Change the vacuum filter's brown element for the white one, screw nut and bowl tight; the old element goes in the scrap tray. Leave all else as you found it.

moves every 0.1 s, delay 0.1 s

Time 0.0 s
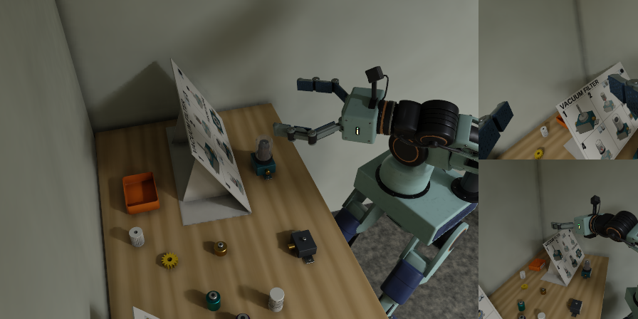C545 R521643431410515540540497592138e665668399

hold
R500498500
R500493500e500493500
R500487500e500486500
R500481500e500481500
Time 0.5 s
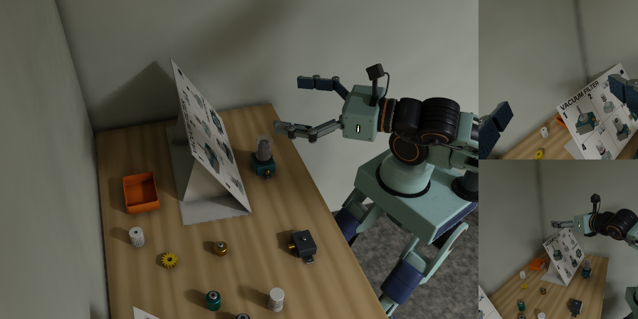C545 R521640431410515540540497592138e665667399

R500477500e499478500
R500473500e499476500
R500476500e499477500
R500479500e500479500
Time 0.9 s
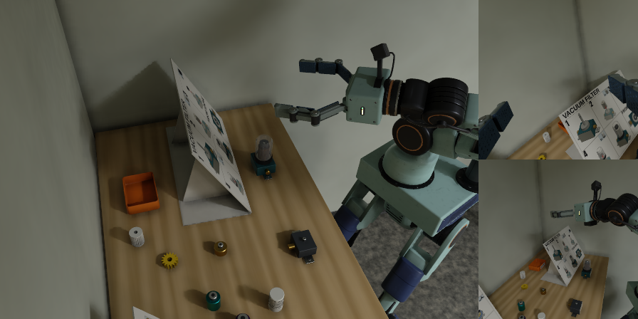C545 R521630431410515540540497592138e665658399

R500480500e500480500
R500480500e500480500
R500479500e500479500
R500478500e500478500
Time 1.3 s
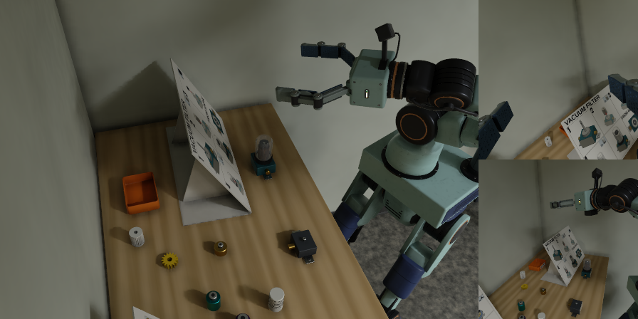C545 R521621431410515540540497592138e665649399

R500478500e500478500
R500479500e500479500
R500480500e500480500
R500480500e500480500
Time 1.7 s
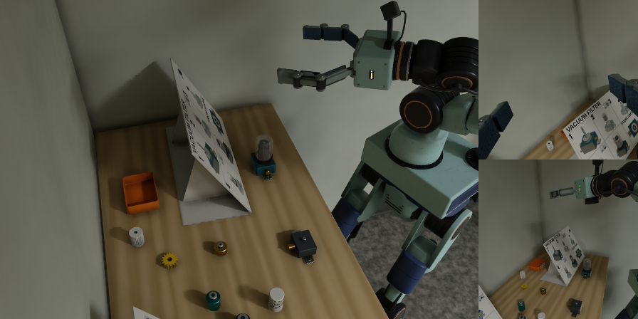C545 R521611431410515540540497592138e665639399

R500482500e501481500
R500488500e502484500
R500494500
R500499500
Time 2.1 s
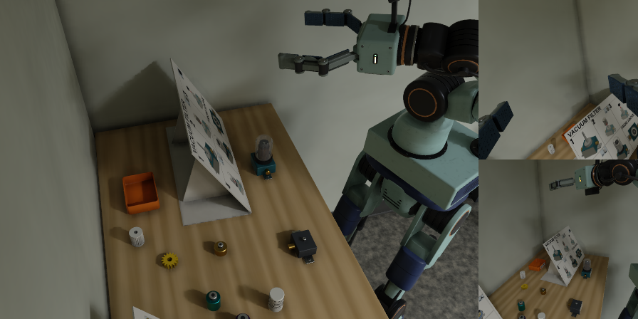C545 R521605431410515540540497592138e665631399

hold
hold
hold
R497502503495501501460e496503495
R493506506487501503460e491504491
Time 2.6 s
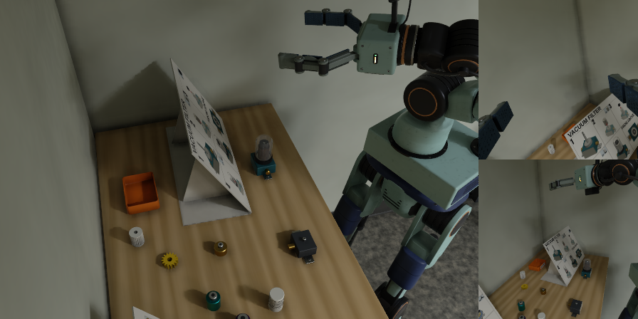C545 R521605431410515540540497592138e665631399

R487513511477502506460
R483517517468504508460
R481521520462505509460
R480522520460506510500
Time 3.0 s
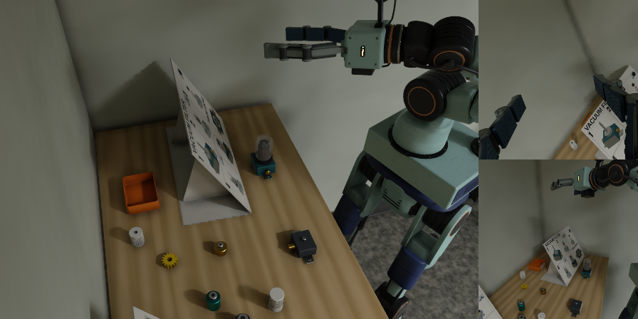C545 R516610436410520538542530586099e660630396

R479523521459508509500
R479523520459508508500
R480524520459509508500e482471507
R482524521459510507500e482469510
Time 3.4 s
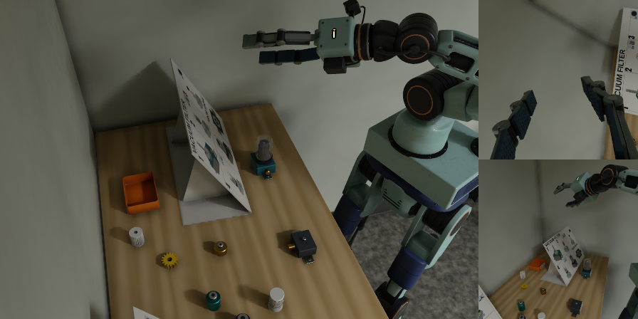C545 R507620445410528533541578547074e652622395

R483525520459511507500
R483526520460512506500
R484526519460512505500
R485527520460513505500
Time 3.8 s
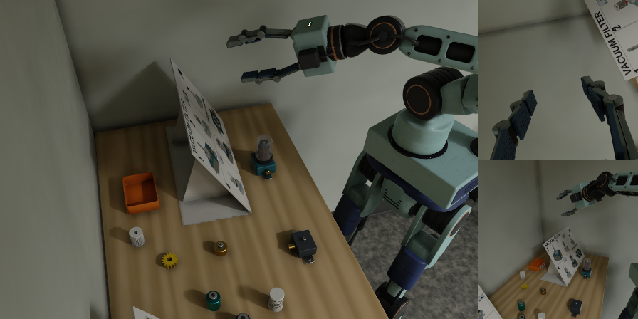C545 R500630454411536528533593485074e643609399

R487527520461515504500
R488528519461516503500
R489529518461516502500
R491529520461518502500
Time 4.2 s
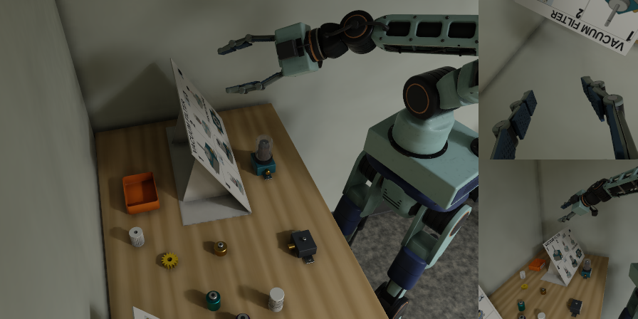C545 R494643463413544523516569429074e632595409

R493530519462519501500
R495530517463520500500e474476532
R497530518464522499500e476477537
R499531517464523498500e477476547
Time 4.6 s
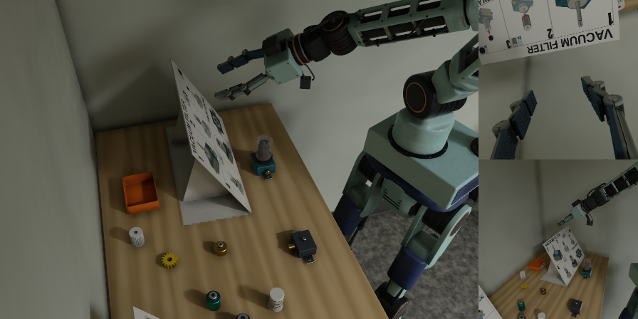C545 R491656471418554519489518402074e621584422

R501532517465524497500e480477558
R503530515468524496500e484480566
R503521510478517497500e490487554
R502510505488510499500e495493536
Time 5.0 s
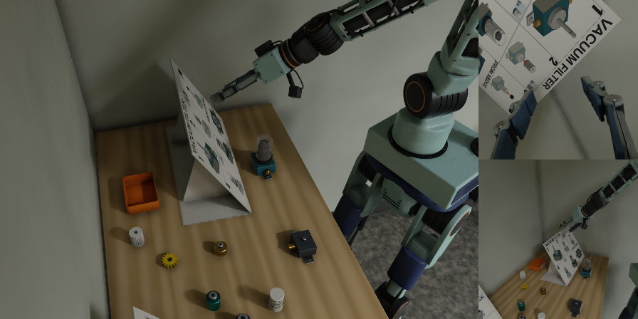C545 R491669479426565516455469416074e613574446

R501506503493507500500e497496530
R502508503494506499500e496497526
R502510504493506498500e495499518
R502508504493507498500e495499511
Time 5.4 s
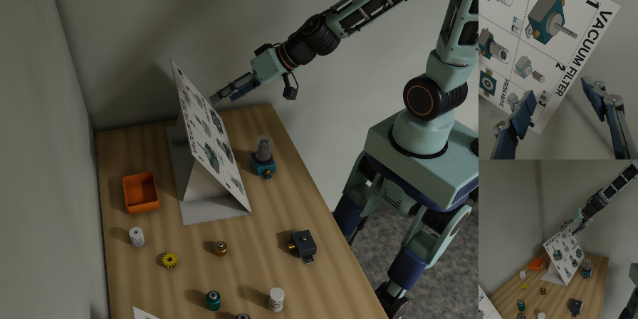C545 R492673481428568515445458428074e611572460

R502506503493507499500
R502507503493506499500
R502509504491508498500
R504513506486514497500
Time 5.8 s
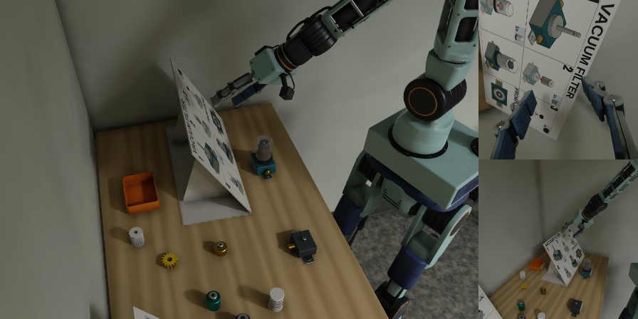C545 R493677482431571515437451439074e609572464

R507518509482520495500
R509521510479524494500
R511524511476529493500
R513526511475532492500e484503513
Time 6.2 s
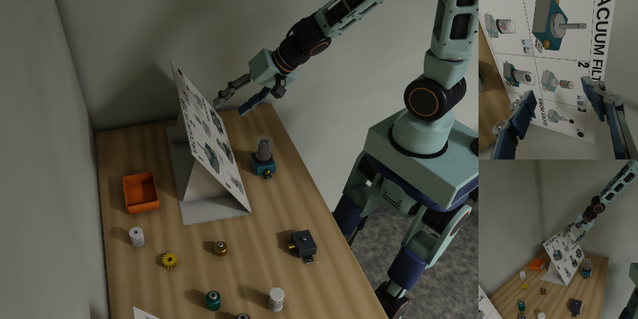C545 R496684485439578514422444473074e604572469

R515526511476535491500e483504512
R515524509478536490500
R517522510480537490500
R517520509482537490500
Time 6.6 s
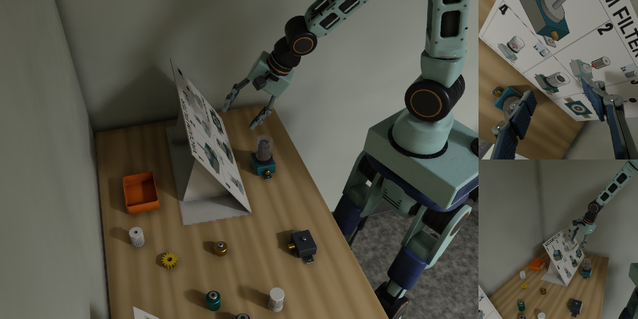C545 R502695490456589510418455535074e597574475

R518519508484538488500
R517518508487538488500
R517518508489539488500
R517517507490539487500
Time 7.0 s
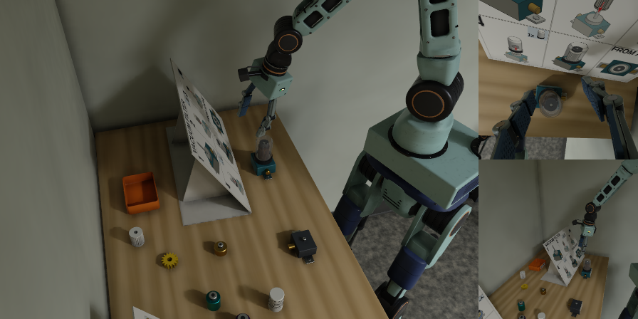C545 R510704493476597506448482583074e590576479

R516515506492537487500e479509510
R513513505495531489500e482508505
R509510503498522492500e485506498
R505506501499512495500e490503496
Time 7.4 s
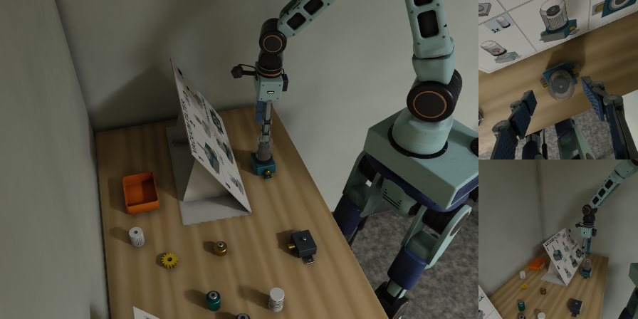C545 R516710496496600501497499600074e581580482

R502502501500505498500
R501500501500501500500
hold
hold
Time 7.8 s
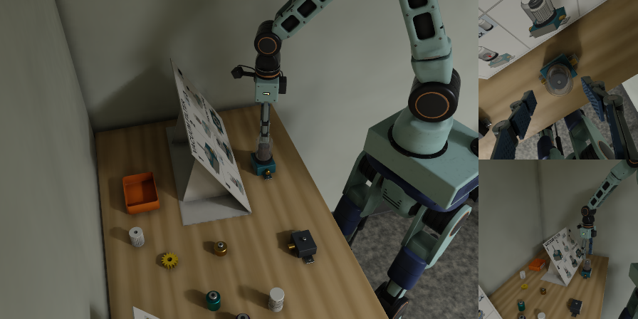C545 R518712496500600500509500600074e578580481

R500507500
R501515500e488504497
R502527501e480509495
R502535501e474513495
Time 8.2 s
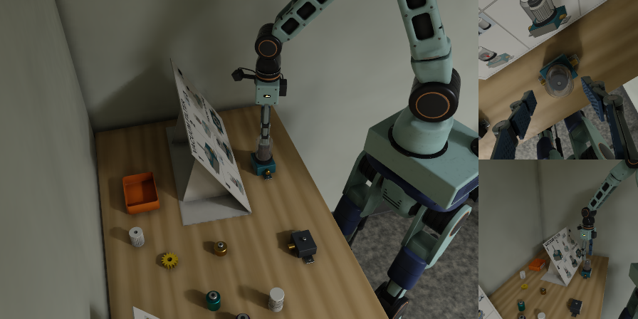C545 R518715496500600500508500600074e576581481

R501535501e473515495
R500530501e476514494
R501523500e481512494
R501517500e486509494
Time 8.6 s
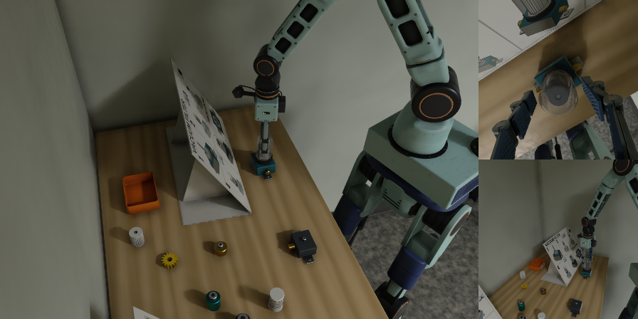C545 R518729496500600500508500600074e565587479

R500509500e492505496
hold
hold
hold
